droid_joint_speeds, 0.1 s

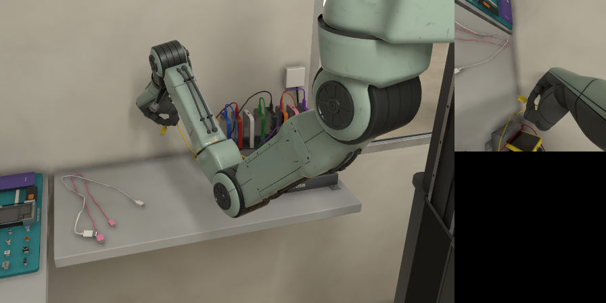R joints 56 38 94 -11 -93 -35, 415 -599 1021, -36 -33 -87, 80 -60 -11, 0, tips 23 49 129, 25 63 131, 8 54 76, -14 52 67. Torso joints 621. Camera 285 672 1612, -2 -88 -47, -100 2 -1

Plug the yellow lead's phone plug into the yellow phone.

[-0.08, 0.06, 0.12, -1.12, 0.19, 0.02, 1.00, 0.000, 0.000, 0.000, 0.000, 0.000, 0.000, 0.000, 0.000, 0.000, 0.000, 0.000, 0.000, 0.000]
